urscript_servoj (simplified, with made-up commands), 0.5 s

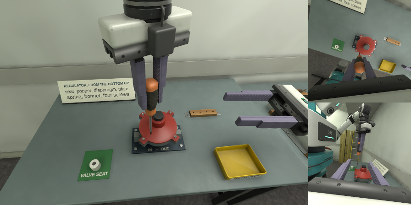R joints 4 64 -3 105 153 -75 98, 374 -201 240, 0 100 0, 100 0 0, 70. L joints 142 10 -115 96 -39 78 100, 368 9 275, 0 0 -100, 53 -85 0, 29. Torso joints 369. Base. Head 0 46. Camera 151 0 489, 70 0 -72, 0 -100 0
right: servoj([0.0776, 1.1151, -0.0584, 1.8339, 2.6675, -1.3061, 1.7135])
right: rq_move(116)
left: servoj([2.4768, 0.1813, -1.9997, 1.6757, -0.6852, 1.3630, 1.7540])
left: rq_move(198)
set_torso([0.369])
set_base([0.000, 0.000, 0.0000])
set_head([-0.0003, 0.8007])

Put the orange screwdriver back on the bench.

right: servoj([0.0771, 1.1150, -0.0583, 1.8333, 2.6679, -1.3069, 1.7127])
left: servoj([2.3085, 0.1882, -1.8044, 1.6254, -0.8479, 1.4838, 1.0004])
left: rq_move(255)
set_head([-0.0028, 0.7999])
